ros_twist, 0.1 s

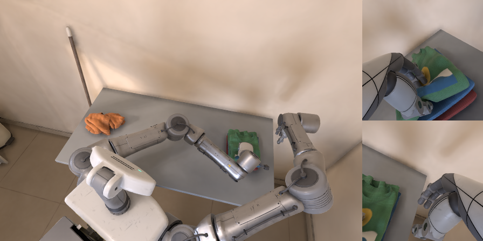R 764 -328 202, -19 6 -98, 95 24 -17, 43, tips 14 21 134, 25 80 135, 7 80 135, -11 80 132. L 650 -228 66, 11 4 -99, -92 -38 -12, 37, tips 14 -25 134, 25 -80 135, 6 -76 135, -12 -78 131. Base. Camera -16 -277 1104, 51 35 -79, 58 -82 1

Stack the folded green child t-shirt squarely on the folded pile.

right_twist: {linear: {x: 0.000, y: 0.000, z: 0.000}, angular: {x: 0.00, y: 0.00, z: 0.00}}
right_gripper: {position: 0.043}
right_thumb: {thumb_x: 0.000, thumb_y: 0.000, thumb_z: 0.000}
right_index: {index_x: 0.000, index_y: 0.000, index_z: 0.000}
right_middle: {middle_x: 0.000, middle_y: 0.000, middle_z: 0.000}
right_ring: {ring_x: 0.000, ring_y: 0.000, ring_z: 0.000}
left_twist: {linear: {x: -0.002, y: -0.004, z: 0.005}, angular: {x: -0.02, y: 0.09, z: 0.00}}
left_gripper: {position: 0.043}
left_thumb: {thumb_x: 0.001, thumb_y: 0.017, thumb_z: -0.005}
left_index: {index_x: -0.006, index_y: -0.018, index_z: 0.000}
left_middle: {middle_x: 0.000, middle_y: -0.017, middle_z: 0.000}
left_ring: {ring_x: 0.005, ring_y: -0.015, ring_z: 0.000}
cmd_vel: {linear: {x: 0.000, y: 0.000}, angular: {z: 0.00}}
